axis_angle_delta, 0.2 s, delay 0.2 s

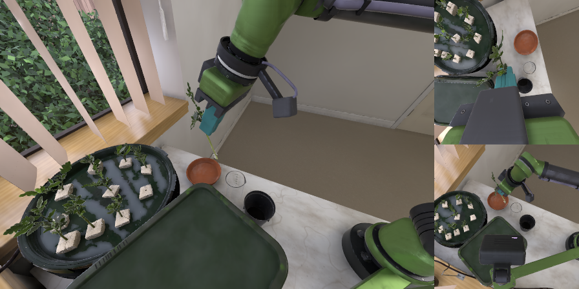R 306 396 1069, 30 26 -92, 60 -80 -3, 3. Camera 58 471 1253, 69 -26 -67, -35 -94 0

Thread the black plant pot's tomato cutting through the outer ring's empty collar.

position: 0.5 3.9 0.7; rotation: 0.28 -0.07 0.96 36.6; gripper: 0.5
